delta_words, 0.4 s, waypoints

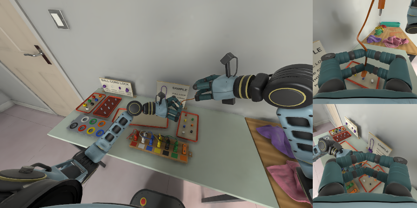R 148 234 320, -53 50 68, 79 1 61, 0, tips 19 -3 110, 19 6 111, -19 5 110, -19 -5 110. L 125 361 329, 99 10 9, 9 1 -100, 0, tips 19 5 109, 19 -7 109, -19 -6 109, -19 6 109. Base. Camera 547, 0 71 70, 100 0 0

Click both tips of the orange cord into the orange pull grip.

R left 1 open 1t500514487i500479478m500481480r500519480 L left 1 tipaway 0t500494496i500509493m500509494r500491493 B404505499
